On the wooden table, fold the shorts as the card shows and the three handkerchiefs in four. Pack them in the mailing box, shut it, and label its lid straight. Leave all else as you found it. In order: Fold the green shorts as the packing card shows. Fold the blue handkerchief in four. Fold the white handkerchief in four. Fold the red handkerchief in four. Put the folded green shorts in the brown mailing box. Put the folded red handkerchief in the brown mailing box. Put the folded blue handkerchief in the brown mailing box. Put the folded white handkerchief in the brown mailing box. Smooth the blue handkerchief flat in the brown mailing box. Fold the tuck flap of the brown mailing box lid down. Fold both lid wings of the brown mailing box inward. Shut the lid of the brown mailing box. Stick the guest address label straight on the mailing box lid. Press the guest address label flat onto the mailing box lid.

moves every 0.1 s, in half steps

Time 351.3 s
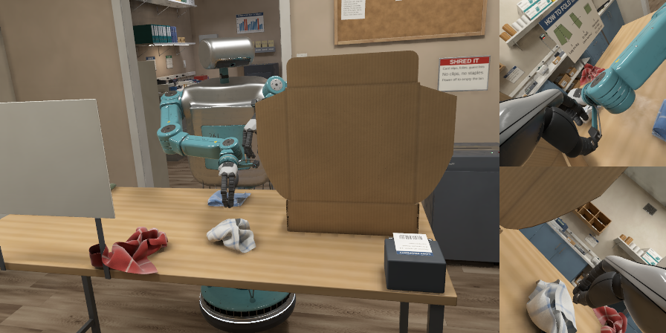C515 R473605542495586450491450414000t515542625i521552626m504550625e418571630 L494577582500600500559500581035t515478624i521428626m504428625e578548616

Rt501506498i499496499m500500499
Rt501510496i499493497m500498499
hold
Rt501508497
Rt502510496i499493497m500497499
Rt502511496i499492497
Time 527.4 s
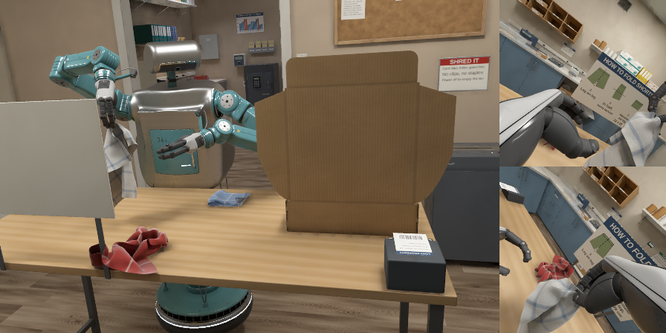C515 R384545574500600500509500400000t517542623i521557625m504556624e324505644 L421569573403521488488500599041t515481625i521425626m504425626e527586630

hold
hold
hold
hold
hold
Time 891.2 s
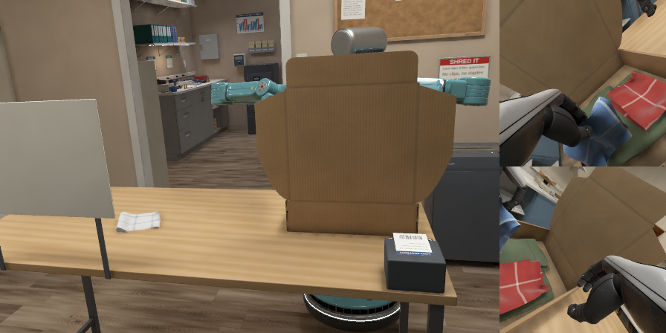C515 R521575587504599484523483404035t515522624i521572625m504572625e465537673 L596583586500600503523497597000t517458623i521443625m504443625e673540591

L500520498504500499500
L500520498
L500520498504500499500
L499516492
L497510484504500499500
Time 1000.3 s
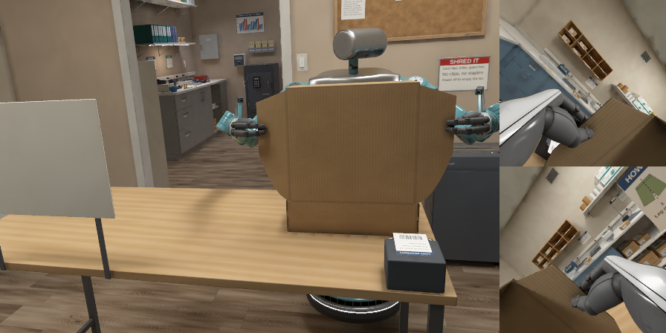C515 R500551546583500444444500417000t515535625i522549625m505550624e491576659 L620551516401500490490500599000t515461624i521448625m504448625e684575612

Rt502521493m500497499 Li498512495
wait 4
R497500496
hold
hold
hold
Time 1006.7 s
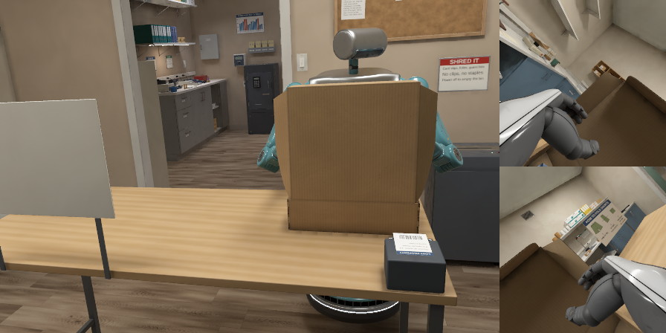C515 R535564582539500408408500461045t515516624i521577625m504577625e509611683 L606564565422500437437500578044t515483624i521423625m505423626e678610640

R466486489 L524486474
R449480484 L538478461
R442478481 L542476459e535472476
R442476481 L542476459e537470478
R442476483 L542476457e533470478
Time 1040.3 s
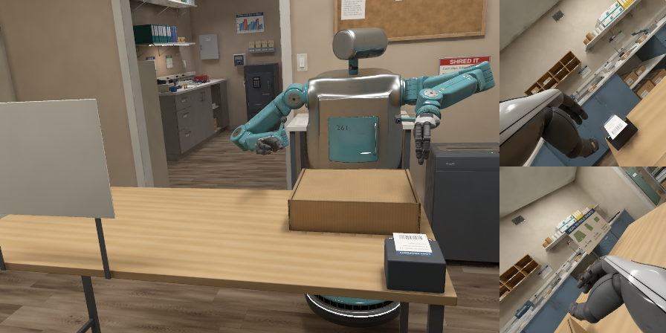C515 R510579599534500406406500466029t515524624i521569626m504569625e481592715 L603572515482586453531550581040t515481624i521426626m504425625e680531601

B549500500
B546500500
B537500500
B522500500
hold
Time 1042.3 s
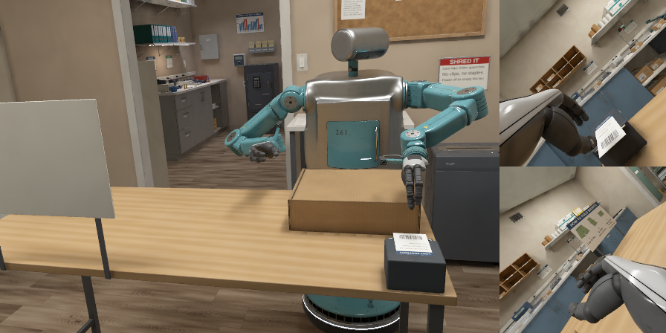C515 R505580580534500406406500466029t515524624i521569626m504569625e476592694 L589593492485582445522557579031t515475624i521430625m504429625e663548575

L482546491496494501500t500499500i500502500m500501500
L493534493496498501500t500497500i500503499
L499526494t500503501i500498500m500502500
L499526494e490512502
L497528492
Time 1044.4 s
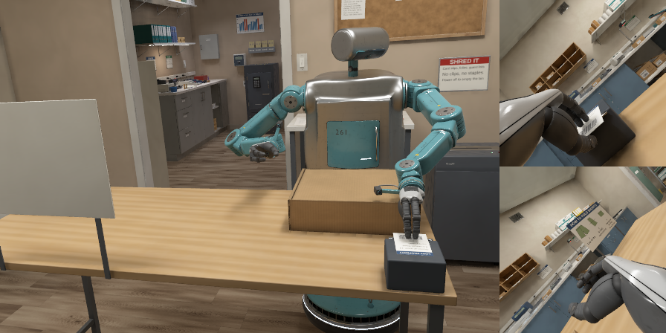C515 R505580580534500406406500466029t515524624i521569626m504569625e476592694 L585610482486580442520560578028t515475624i521432625m504432625e647562576

L496500488
hold
L500500500
hold
hold
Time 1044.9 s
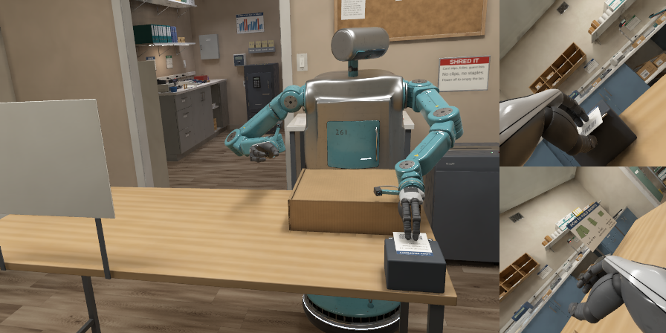C515 R505580580534500406406500466029t515524624i521569626m504569625e476592694 L584610481485580442520560578028t515475624i521432625m504432625e645563576

L500498502t500498500m500499500
L501498504t500494499i500503500m500501500
L503496504t500497500i500502500
L503496504t500495500i500505500m500504500
L501496504i500505500m500504500
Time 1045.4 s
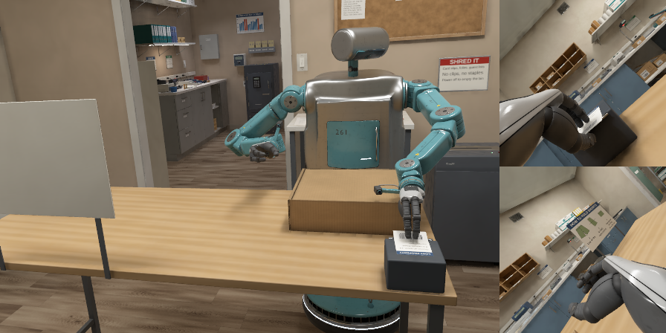C515 R505580580534500406406500466029t515524624i521569626m504569625e476592694 L585609482485580442520560578020t515470624i521435625m504434625e647562576

L501498504t500496500m500504500
L501498504t500496500i500505500m500504500
L501498504m500504500e504492497
Lm500504500e502492498
Lt500497499i500502499m500501500
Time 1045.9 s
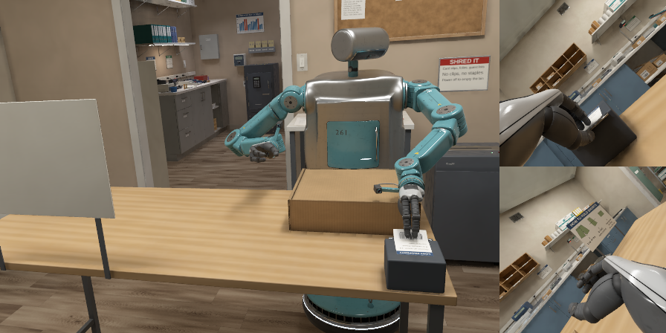C515 R505580580534500406406500466029t515524624i521569626m504569625e476592694 L585609483486580442520560577010t515466624i521441625m504439625e648561575

Lt499500500i500501500m500501500
Lm500501500
Lt500501500
hold
Lt501496499i500503499
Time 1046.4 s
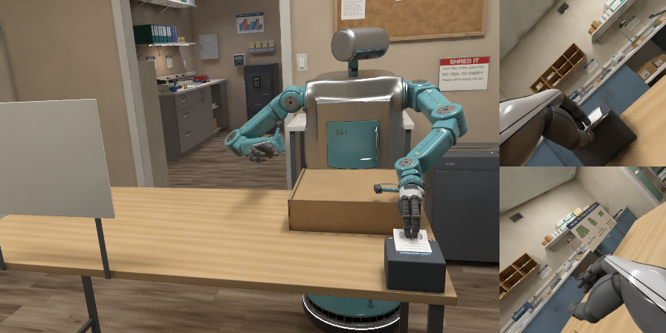C515 R505580580534500406406500466029t515524624i521569626m504569625e476592693 L585609483486580442520560578009t515465624i521442625m504441625e648561575

Lt500499500i500502500m500501500
Lt500498500
Lt500495498i499504498m500502499
Lt501489497i499507497m500503499
Lt501490496
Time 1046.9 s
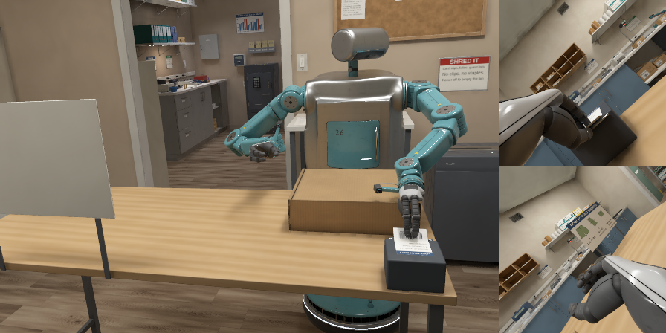C515 R505580580534500406406500466029t515524624i521569626m504569625e476592693 L585609483486580442520560578002t515460623i521444625m504443624e648561575

Li500507498
L500502500t501495498i500508498m500503499
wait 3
Lt500494498
hold
hold
L500498498i499507497
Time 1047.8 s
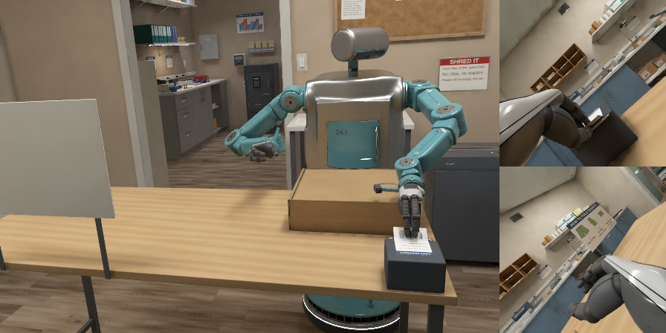C515 R505580580534500406406500466029t515524624i521569626m504569625e476592693 L585609482485580442520560577000t516458622i521445625m504444624e648561575

L499492496
L499490494i499508497
L499488494m500502499
L499486494
L499484494
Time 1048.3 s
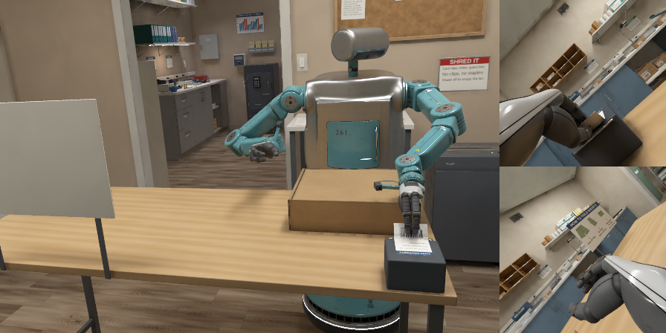C515 R505580580534500406406500466029t515524624i521569626m504569625e476592693 L584606481486580442520560578000t515458622i520446624m504445624e647559575

L499486494
L499488494
L499488494
L499486494
L499486494
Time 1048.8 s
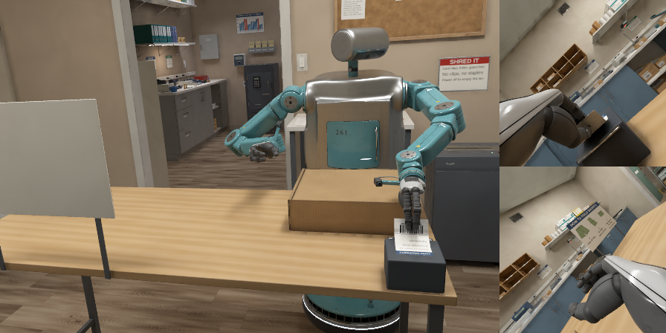C515 R505580580534500406406500466029t515524624i521569626m504569625e476592693 L584602480486580442520560578000t515458622i520447624m504445624e646558575

L499488494
L499488494
L499488494
L499492496
hold
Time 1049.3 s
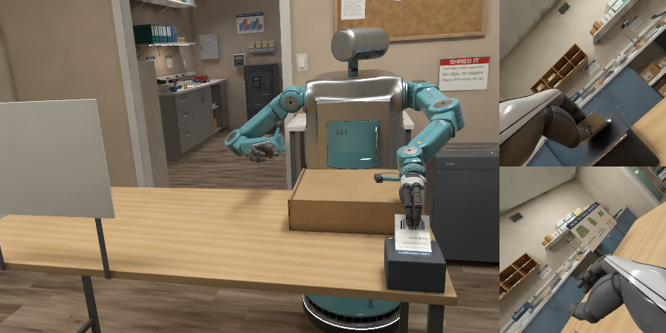C515 R505579580534500406406500466029t515524624i521569626m504569625e476592693 L584600478486580442520560578000t515458622i520447624m504445624e645556575

hold
L500494498
L497488496
L497484494
L499486492
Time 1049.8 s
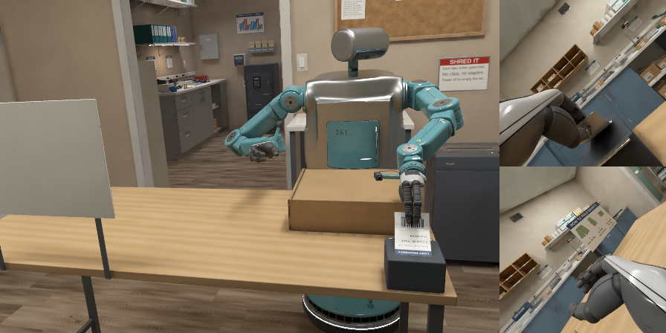C515 R505580580534500406406500466029t515524624i521569626m504569625e476592693 L583598477486580442520560578000t515458622i520447624m504445624e644555575

L499486492
L499486494
L497486494
L497486494
L497486494
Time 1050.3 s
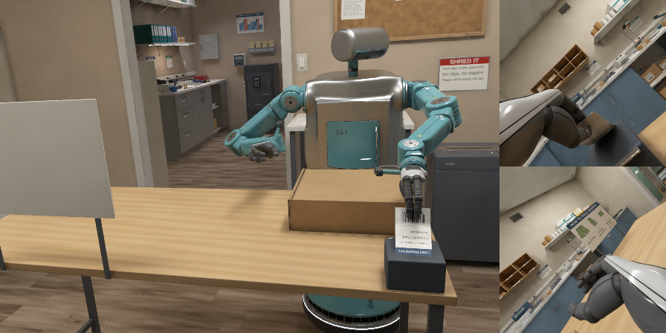C515 R505580580534500406406500466029t515524624i521569626m504569625e476592693 L583594476486580442520560578000t515458622i520447624m504445624e643554575

L499484492
L499484492e490488502
L499484494e492486501
L499482496e498488500
L500478498e502486500
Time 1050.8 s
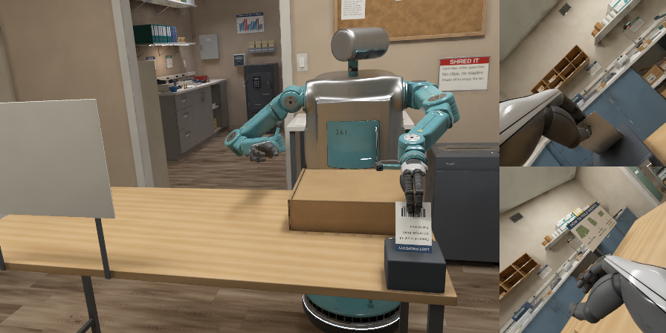C515 R505580580534500406406500466029t515524624i521569626m504569625e476592694 L582589474486580442520560578000t515458622i520447624m504445624e641551575

L500474500e504484499
L500472500e504484499
L500470500e504482499
L500472500e504480499
L500480500
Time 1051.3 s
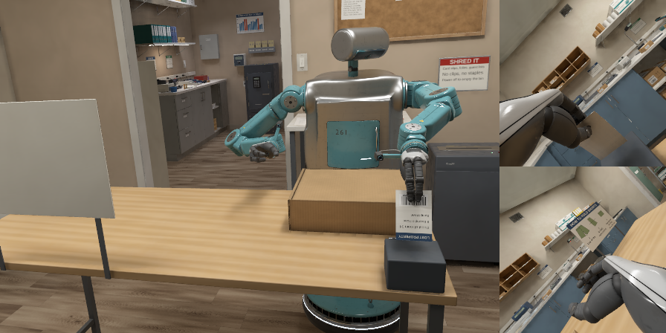C515 R505580580534500406406500466029t515524624i521569626m504569625e476592694 L582582474486580442520560578000t515458622i520447624m504445624e642546575

hold
hold
hold
L499490518494500503500
L500476538488500504500
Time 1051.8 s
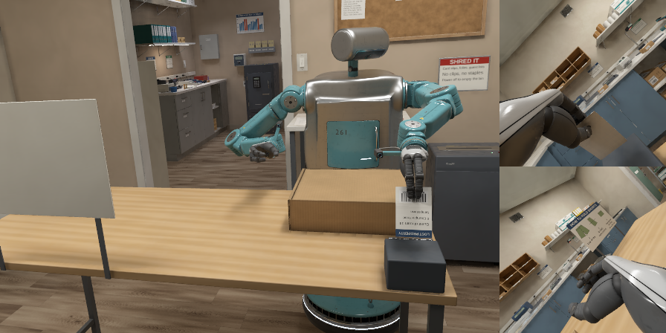C515 R505580580534500406406500466029t515524624i521569626m504569625e476592694 L582580475485579441520561577000t515458622i520447624m504445624e644545575

L500468547485500505500
L498468547484500503500
L498470547484500503500
L500470547485500505500e533488501
L500470547487498504500t500495499
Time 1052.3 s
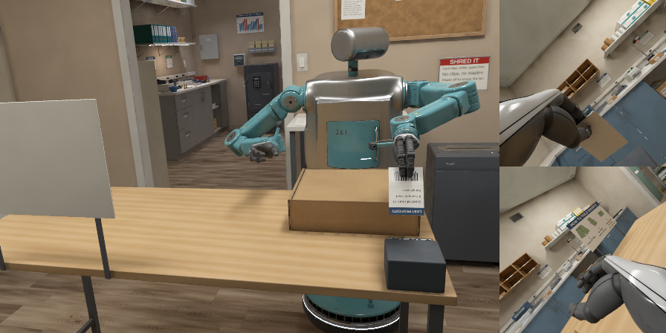C515 R505580580534500406406500466029t515524624i521569626m504569625e476592694 L582572487483569430517572567000t515458622i520447624m504445624e657542574

L497472543487500504500
L498482527
L501494508
hold
L498500500
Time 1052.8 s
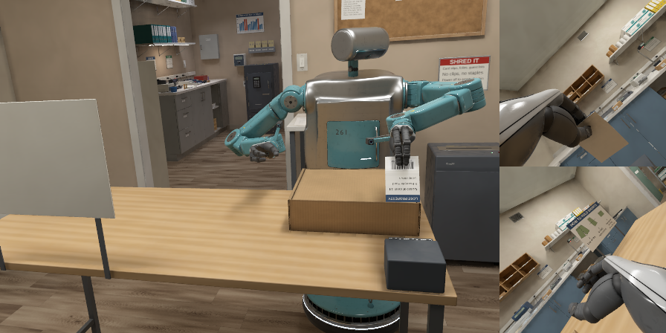C515 R505580580534500406406500466029t515524624i521569626m504569625e476592694 L582567493481564426516576563000t515458623i520447624m504445624e660541575

hold
B496500500
B484499500
B469498500
B456497501
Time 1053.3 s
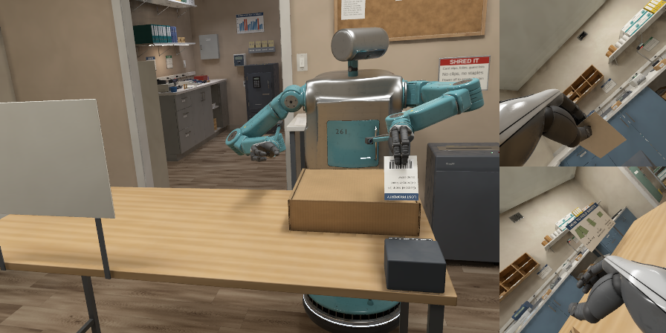C515 R506580586534500406406500466029t515524624i521569626m504569625e477592700 L583568499481565426516576563000t515458623i520447624m504445624e661541582

B449497501
B449497501
B456497501
B468498500
B484499500
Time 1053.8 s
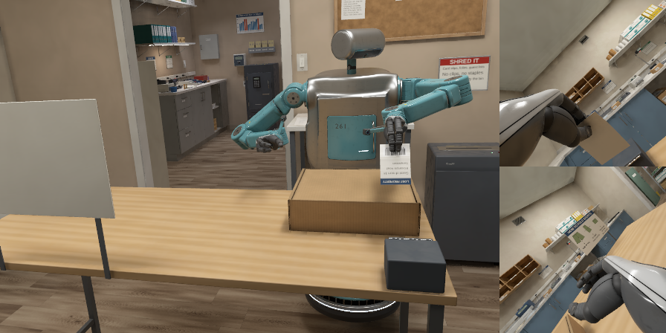C515 R511579612534500406406500466029t515524624i521569626m504569625e482592725 L588567525482564426515577562000t515458623i520447624m504445624e666541607

hold
hold
hold
hold
hold
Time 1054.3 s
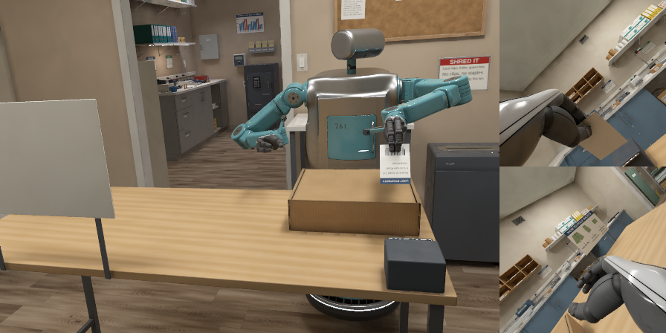C515 R511579612534500406406500466029t515524624i521569626m504569625e482592725 L588567525482564426515576563000t515458623i520447624m504445624e666541607

hold
hold
hold
L492504526496500501500
L484510551492500501500
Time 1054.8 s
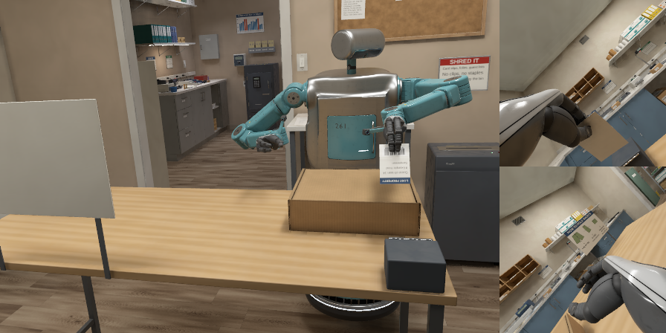C515 R511580612534500406406500466029t515524624i521569626m504569625e482592725 L587568527481564425515577562000t515458623i520447624m504445624e666541607

L482512562490500502500
L481510560490500504500e496508499
L481512560492500503500
L480510562492500501500
L480510562490500502500
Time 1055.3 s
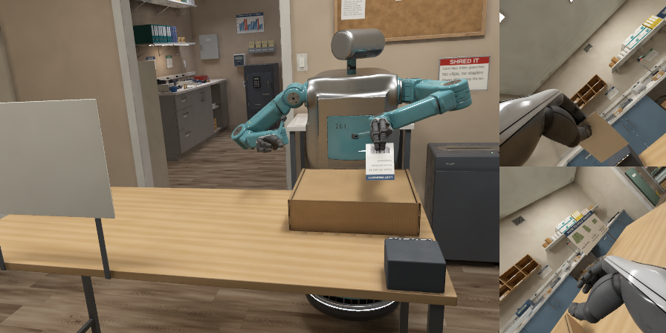C515 R511580612534500406406500466029t515524624i521569626m504569625e482592725 L582570544480557420514582555000t515458623i520447624m504445624e666545607

L479510560490500502500e482514499
L481512560490498502500e475512498
L481514560490498502500e473514498
L481522560492500501500e471522499
L481528560492500501500e472526501
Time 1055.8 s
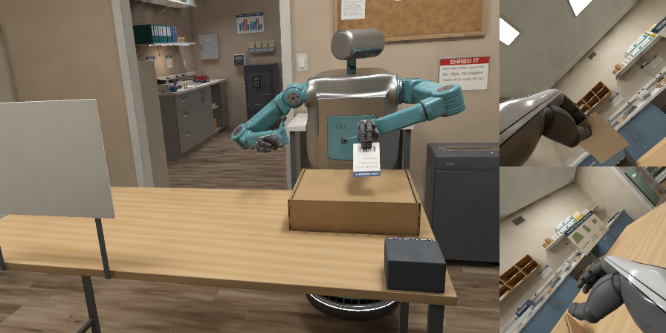C515 R511580612534500406406500466029t515524624i521569626m504569625e482592725 L578573558479550416512587548000t515458623i520447624m504445624e660549607

L484532561490500502500t500494498i500507497m500502500e468530501
L484534561490500504500e464532504
L482534562490500504500
L483530556492500501500
L490520536494500501500e481532507
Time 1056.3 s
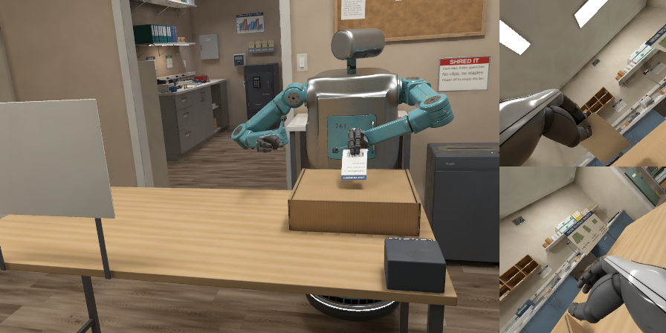C515 R511579612534500406406500466029t515524624i521569626m504569625e482592725 L573581576478541412510591540000t515458623i521447624m504445625e651558608

hold
hold
Lm500503499
hold
hold
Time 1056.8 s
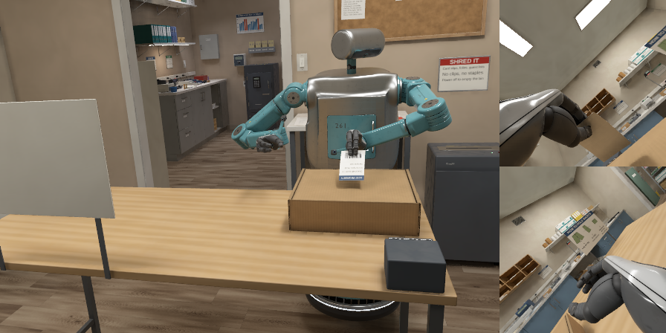C515 R511580612534500406406500466029t515524624i521569626m504569625e482592726 L572582577478540411509592539000t515458623i521447624m504445625e650560608

L500506498500496500500
L499510496502494502500e495524505
L497512496503494504500e497532507
L499512496501494504500e497530507
L499512496498494502500e493526507
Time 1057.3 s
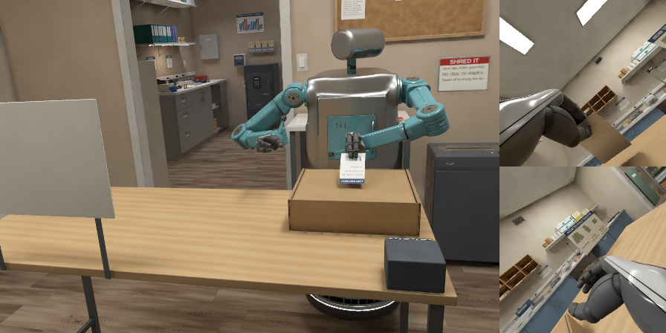C515 R511580612534500406406500466029t515524624i521569626m504569625e482592725 L572584577480541411506591540000t515458623i521447624m504445625e649565609

L497512496500494502500e493526507
L497514496501494504500e493526509
L499512496501494504500e493524509
L500506498500496502500e495516507
hold
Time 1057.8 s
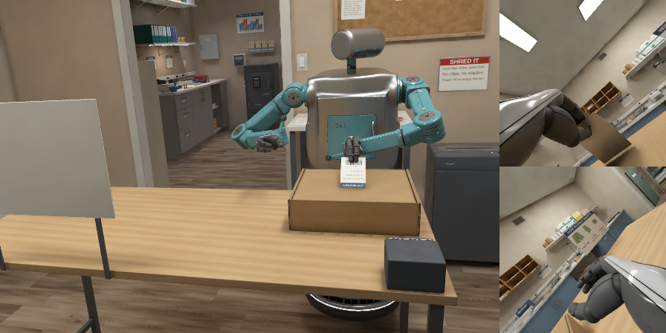C515 R511579612534500406406500466029t515524624i521569626m504569625e482592725 L572587576485541410502591541000t515458623i521447624m504445625e648571611

L500500500
hold
hold
L500506500
L500512502502500500500e503516506
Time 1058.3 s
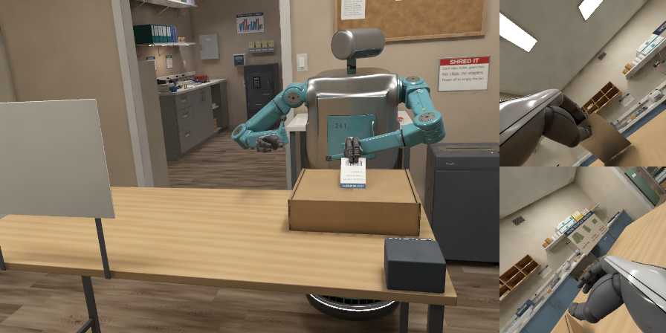C515 R511580612534500406406500466029t515524624i521569626m504569625e482592725 L572588576485541410502591541000t515458623i521447624m504445625e648572611

L501516506504500499500e505524507
L501516508506500499500t501493498i500506498m500503498e505524507
L502516510506500499500e505522507
L504516510508500497500e508520509
L504516510510500496500e508520509
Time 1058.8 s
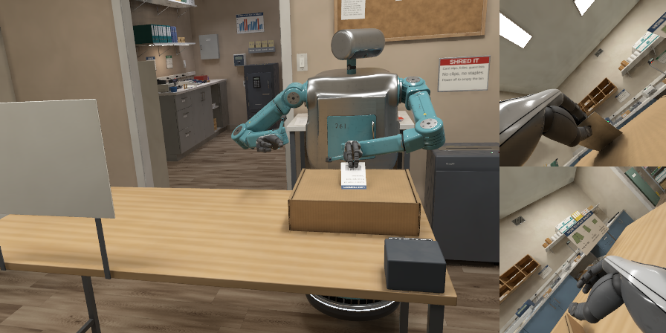C515 R511579612534500406406500466029t515524624i521569626m504569625e482592725 L573593578486547413503588547000t515458623i521447625m504445624e649577613

L501518508512500498500e508520509
L501518508512500498500e505520507
L503516506512500496500e507516507
L503510504e505510505
hold
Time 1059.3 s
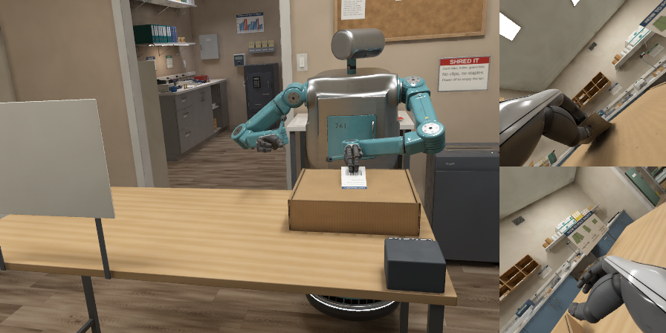C515 R511579612534500406406500466029t515524624i521569626m504569625e482592725 L573597580487554417505584554000t515458623i521447625m504445624e651582615

hold
hold
L500506500506500499500
L500512502512500498500
L500514500514500498500
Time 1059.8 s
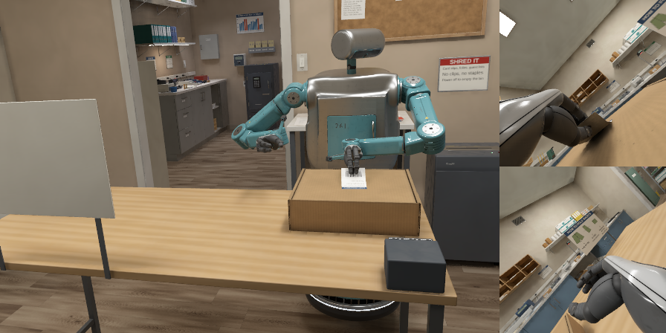C515 R511580612534500406406500466029t515524624i521569626m504569625e482592725 L573599580487559420506581558000t515458623i521447625m504445624e651582616

L498514500512500496500
L500512498510500496500
L500508498508500499500
hold
L500502500502500500500
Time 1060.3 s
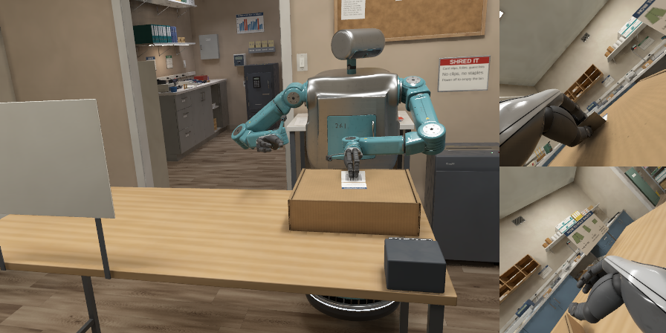C515 R511580612534500406406500466029t515524624i521569626m504569625e482592725 L573601580488564424507577564000t515458623i521447625m504445624e652583616

hold
hold
L500500498500502500500
L500500498500504500500
L500498500500504500500
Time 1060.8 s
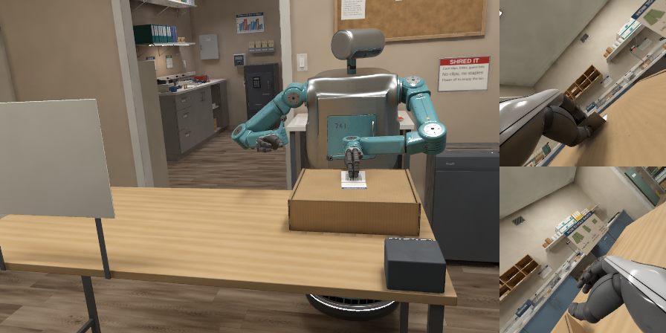C515 R511580612534500406406500466029t515524624i521569626m504569625e482592725 L573601580487564425508576564000t515458623i521447625m504446624e652583616

L500498500500504500500
L500498500500506500500
L500500500
hold
hold
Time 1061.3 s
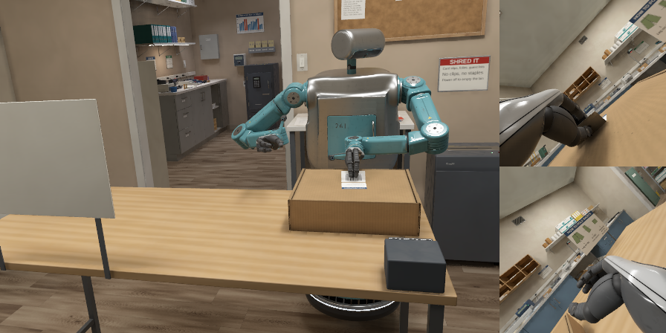C515 R511580612534500406406500466029t515524624i521569626m504569625e482592725 L573601580485564425510576564000t515458623i521447625m504446624e654582615

L500496498t501496499i499504499m500501500
L499492496500502500500t501500500i500501500m500501500
L499490496504502499500t500501500i500499500m500499500
L500490500508500499500t500499500i500500499m500500499
L501492504510500496500t500500499i500499500m500499500
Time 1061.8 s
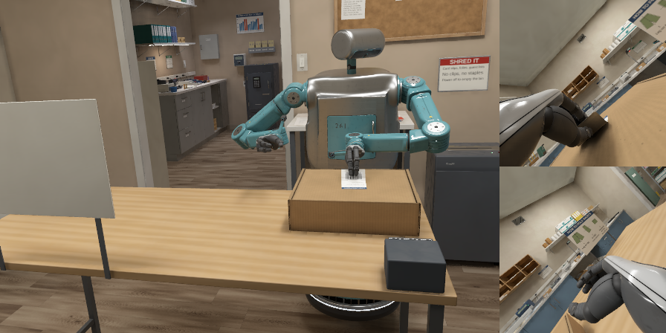C515 R511579612534500406406500466029t515524624i521569626m504569625e482592725 L573599579485567428511574567000t515459623i521446625m504445624e655581615

L503494508512500496500i500501500
L504494510515500495500t500506500i500494500m500494500e499488494
L504494513517500495500i500495500m500497501
L505494515517500495500t500512501i500489500m500491501
L505496517519500495500t500518501i500487501m500488501
